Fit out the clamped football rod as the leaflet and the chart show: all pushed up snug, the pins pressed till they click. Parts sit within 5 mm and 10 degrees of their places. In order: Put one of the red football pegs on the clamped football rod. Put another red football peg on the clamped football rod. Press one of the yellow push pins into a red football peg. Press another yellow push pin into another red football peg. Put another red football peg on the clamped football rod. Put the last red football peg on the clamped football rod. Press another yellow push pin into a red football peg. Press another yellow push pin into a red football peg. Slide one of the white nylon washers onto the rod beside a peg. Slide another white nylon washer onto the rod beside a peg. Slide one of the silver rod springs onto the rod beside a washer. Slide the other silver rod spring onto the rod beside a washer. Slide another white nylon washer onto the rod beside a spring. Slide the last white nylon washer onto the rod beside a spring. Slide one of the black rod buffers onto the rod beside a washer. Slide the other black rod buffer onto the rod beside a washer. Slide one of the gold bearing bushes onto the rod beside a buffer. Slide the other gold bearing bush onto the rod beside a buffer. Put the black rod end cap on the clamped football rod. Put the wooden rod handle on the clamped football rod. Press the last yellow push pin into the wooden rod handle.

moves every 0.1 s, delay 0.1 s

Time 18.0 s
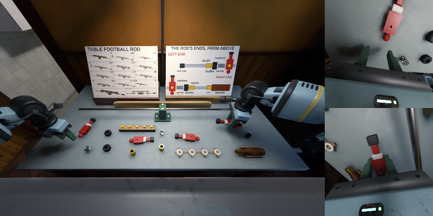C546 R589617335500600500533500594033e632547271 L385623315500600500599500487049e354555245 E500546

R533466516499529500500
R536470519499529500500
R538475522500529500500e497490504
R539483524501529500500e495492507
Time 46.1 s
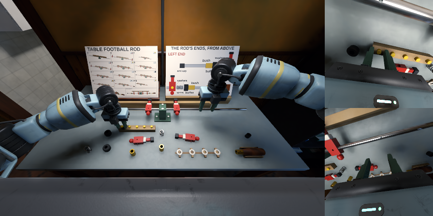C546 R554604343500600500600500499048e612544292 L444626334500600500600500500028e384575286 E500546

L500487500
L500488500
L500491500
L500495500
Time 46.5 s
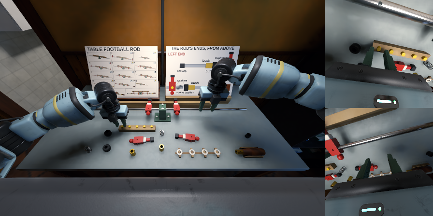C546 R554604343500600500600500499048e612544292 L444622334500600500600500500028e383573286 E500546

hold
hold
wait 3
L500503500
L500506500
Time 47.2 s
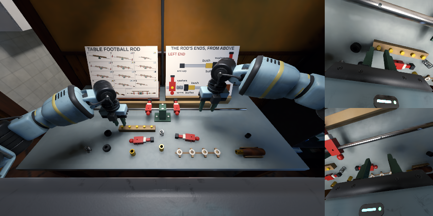C546 R554604343500600500600500499048e612544292 L444621334500600500600500500028e383573286 E500546

L500511499
L500513500500500501500
L500511500
L500507500
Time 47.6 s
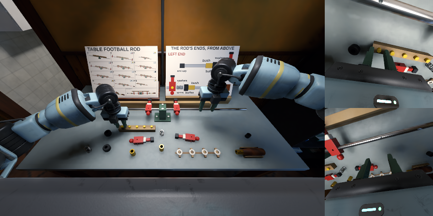C546 R554604343500600500600500499048e612544292 L444626334499600500600501500028e384575286 E500546

hold
L500501500
L500500500500500500472
hold
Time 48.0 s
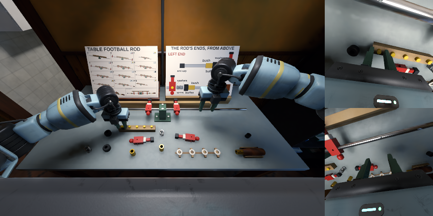C546 R554604343500600500600500499048e612544292 L444627334499600500600501500019e384575286 E500546

hold
hold
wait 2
L500496500
L500492500
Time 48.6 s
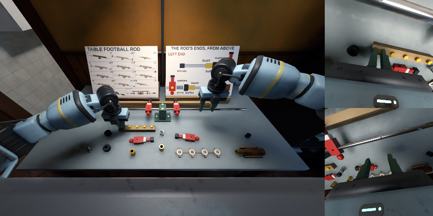C546 R554604343500600500600500499048e612544292 L444627333499600500600501500010e384575286 E500546

L500485500
L501479501
L508474505500499500500
L516473510499498500500
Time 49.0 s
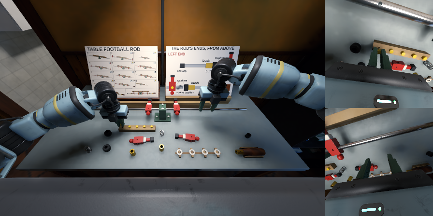C546 R554604343500600500600500499048e612544292 L445619334500600500600500500010e385572288 E500546

L527474518500496500500
L536477523500494500500e533483527
L541480526500494500500e538478528
L543483528500494500500e543482526
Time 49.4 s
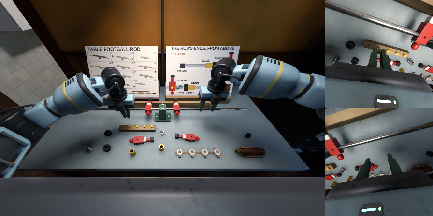C546 R554604343500600500600500499048e612544292 L458608342499600499600501507010e399565299 E500546

L543491527500494500500
L541495526501495499500
L531499520501496499500
L519502513501497500500
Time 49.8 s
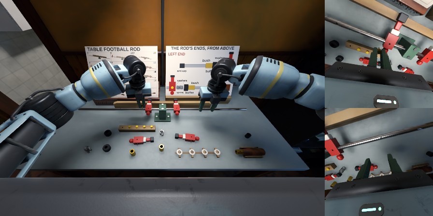C546 R554604343500600500600500499048e612544292 L476604354500600499599500515010e418561307 E500546

L508503506
hold
hold
hold
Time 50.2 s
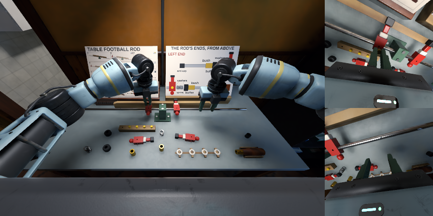C546 R554604343500600500600500499048e612544292 L479605356500600500599500517010e420561308 E500546

hold
hold
L500501500
L500502500
L500503500
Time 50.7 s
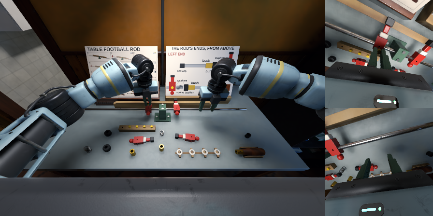C546 R554604343500600500600500499048e612544292 L479605356500600500599500517010e420561308 E500546

L500504501
L500505501
L500505500
L500505499
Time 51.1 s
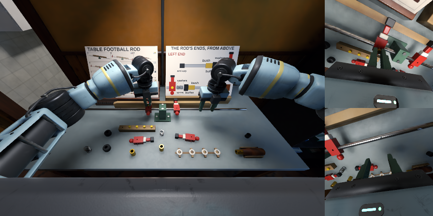C546 R554604343500600500600500499048e612544292 L479607356500600500599500517010e420562307 E500546

L500506500
L500506500
L500506500
L500507500
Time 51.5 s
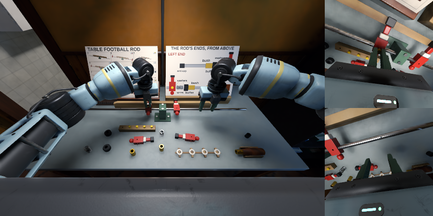C546 R554604343500600500600500499048e612545292 L479609356500600500599500517010e420563307 E500546

L500498500
hold
hold
hold
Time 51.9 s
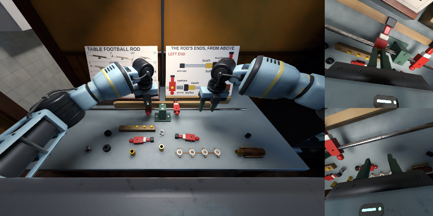C546 R554604343500600500600500499048e612544292 L479609356500600500599500517010e420563307 E500546

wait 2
L500502500
L500505500
L500508500
L500510500
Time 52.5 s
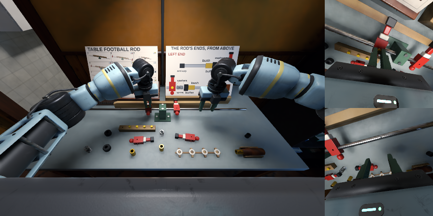C546 R554604343500600500600500499048e612545292 L479610356500600500599500517010e420563307 E500546

L500510500
L500511500
hold
L499508500
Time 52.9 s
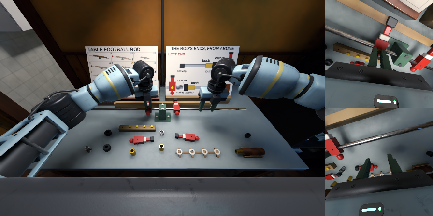C546 R554605343500600500600500499048e612545292 L479612356500600500599500517010e420564307 E500546

hold
hold
R493499500 L500504500
R484500498 L500503500500500500514
R471502496
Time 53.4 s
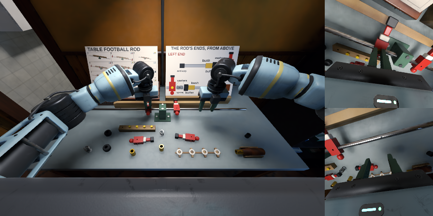C546 R552604343500600500600500499048e610545294 L479612356500600500599500517010e420564307 E500546

R460505495
R453507494 L499501500
R450508494500500500480
R450509494
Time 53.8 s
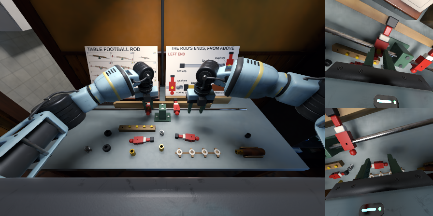C546 R534607340500600500600500499048e598546301 L479613356500600500599500517024e420564307 E500546

R450511493
R450512493e460504513
R451513494 L499500500
R451513494 L499496500
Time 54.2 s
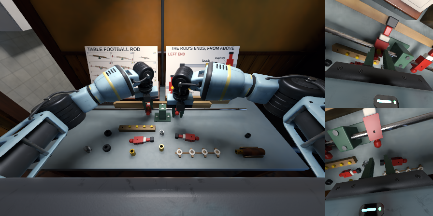C546 R511612337500600500600500499028e580549307 L479613356500600500599500517024e420564307 E500546

R452515493 L497491499
R455515494 L488485497
R459514495501500500500 L477483495
R469512496 L465486493
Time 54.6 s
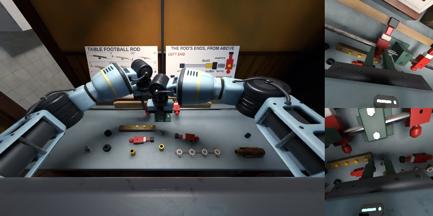C546 R491618335500600499600500499028e561553309 L475608355500600500599500517024e415562306 E500546

R480508497 L455491491
R491504499 L452496490
L452497491
L452498491
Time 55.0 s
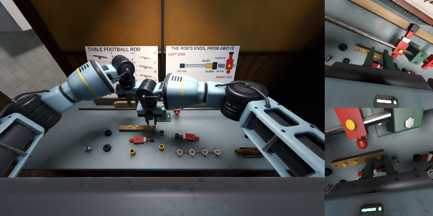C546 R484621334500600500600500499028e557554309 L456604352500600500599500517024e397562299 E500546

L452499490
L452500490
L452500491
L453502491
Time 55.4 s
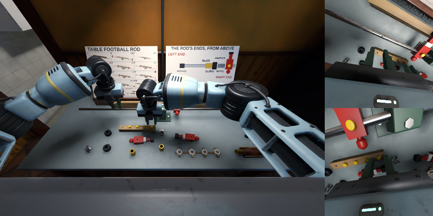C546 R484621334500600500600500499028e557554309 L435604348500600500599500517024e382561289 E500546

L457504491
R500501500 L468504493
L479503496
L490502498
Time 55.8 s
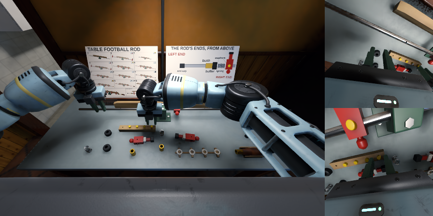C546 R484621334500600500600500499028e557555309 L418605344501600500599499517024e374561281 E500546

hold
hold
R500503499
R499506497
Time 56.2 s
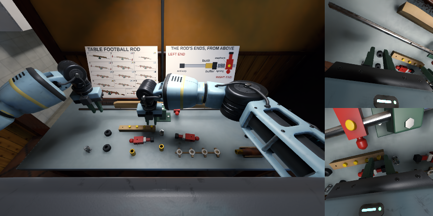C546 R484621334500600500600500499028e557555309 L416606344500600500599500517024e373561281 E500546

R499511496
R499513497
R499511498
R500508499
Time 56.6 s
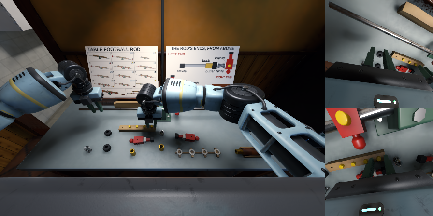C546 R483626332500600500600500499028e556557309 L416606344500600500599500517024e373561281 E500546

hold
hold
R500500501500500500472
hold
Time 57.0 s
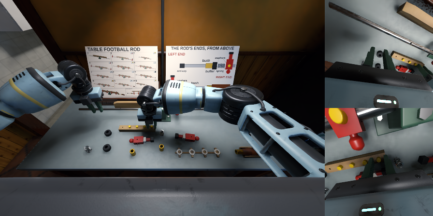C546 R483627332500600500600500499024e556558309 L416605344500600500599500517024e373561281 E500546

hold
hold
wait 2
R500496500
R500491500
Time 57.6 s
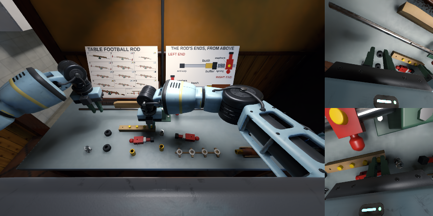C546 R483627332500600500600500499011e556558309 L416606344500600500599500517024e373561281 E500546

R500484500
R501478500
R507471504500501500500
R516468510500503500500
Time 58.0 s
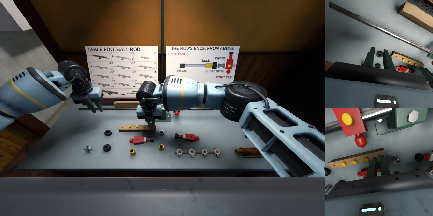C546 R484619332500600500600500499011e558553309 L416606344500600500599500517024e373561281 E500546

R527468517499504500500
R535471522499505500500
R541477526500506500500
R544483529500506500500
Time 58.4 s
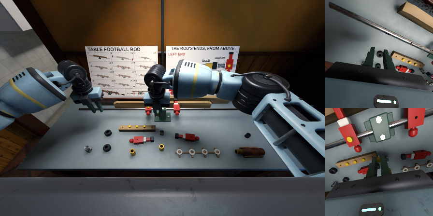C546 R497606341500600500600500492011e569546309 L416606344500600500599500517024e373561281 E500546

R544493529500506500500
R540502526500506500500
R530507519500504500500
R518507512500503500500
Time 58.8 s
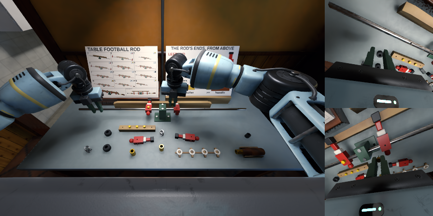C546 R515604353500600499599500483011e579546308 L416606344500600500599500517024e373561281 E500546

R508505506
hold
hold
hold
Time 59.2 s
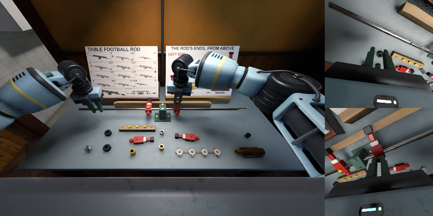C546 R518606355500600499598500482011e580547308 L416606344500600500599500517024e373561281 E500546

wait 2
R500501500
R501502500
R502504501
R502505501
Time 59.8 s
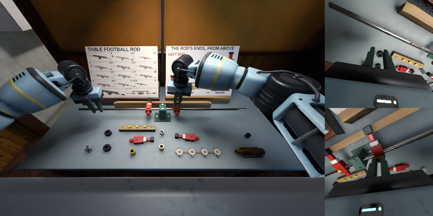C546 R519607355500600499598500482011e580547308 L416606344500600500599500517024e373561281 E500546

R501505501
R500505500
R500505500
R500506500
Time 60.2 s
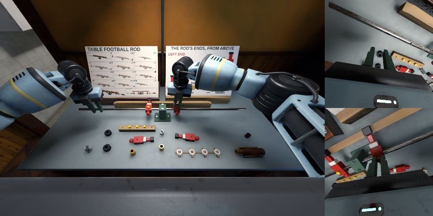C546 R519609355500600499598500482011e580548307 L416606344500600500599500517024e373561281 E500546

R500506500
R501507500
R501508500
R501508500
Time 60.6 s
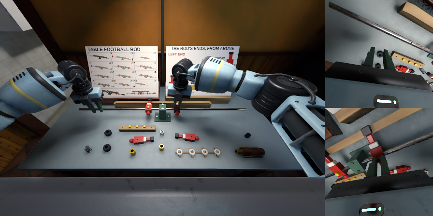C546 R518611355499600500598500482011e580550308 L416606344500600500599500517024e373561281 E500546

R500500500500500500500 L500500500
hold
R501499500
hold
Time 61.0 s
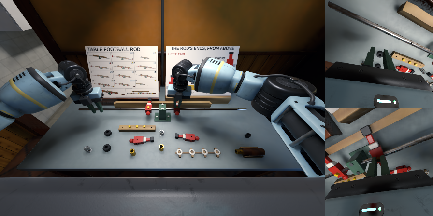C546 R518611355499600499598501482011e580550307 L416606344500600500599500517024e373561281 E500546

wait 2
R501500500500500499500
R501502500
R501505500
R501508500
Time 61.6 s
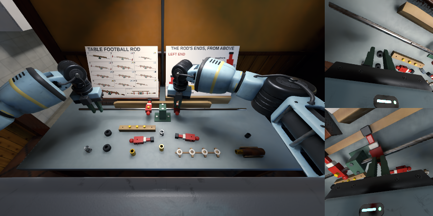C546 R519611355500600500598500482011e580550308 L416606344500600500599500517024e373561281 E500546

R501511501
R501513501
R501514501
hold
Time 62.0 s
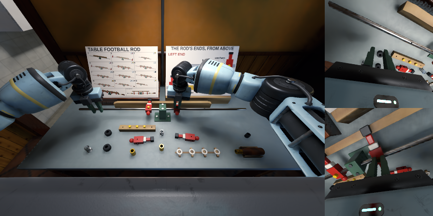C546 R518613356500600500598500482011e579551308 L416606344500600500599500517024e373561281 E500546

R502510501
hold
hold
R502506501
R502503501500500500513
